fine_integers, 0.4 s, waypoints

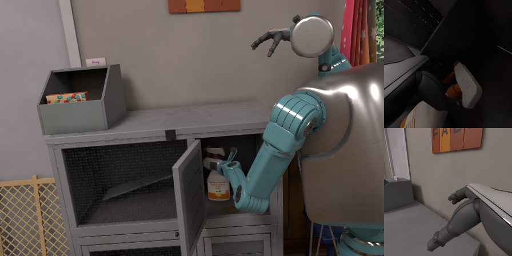R 499 -193 1196, 48 58 -66, 88 -34 34, 96, tips 15 -12 123, 21 106 124, 4 106 125. L 677 -36 716, 58 -80 -14, -81 -59 0, 58, tips 15 -10 125, 21 -84 125, 4 -82 125. Camera -240 949 1218, 71 -66 -25, -70 -71 -8
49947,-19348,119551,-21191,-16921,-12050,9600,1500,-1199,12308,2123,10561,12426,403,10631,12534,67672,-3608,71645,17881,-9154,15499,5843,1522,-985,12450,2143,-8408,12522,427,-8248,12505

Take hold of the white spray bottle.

49936,-19349,119556,-21189,-16922,-12052,9600,1500,-1198,12309,2123,10560,12426,402,10630,12534,67671,-3589,72481,17878,-9156,15498,4343,1524,-1668,12448,2134,-7742,12517,427,-7904,12481
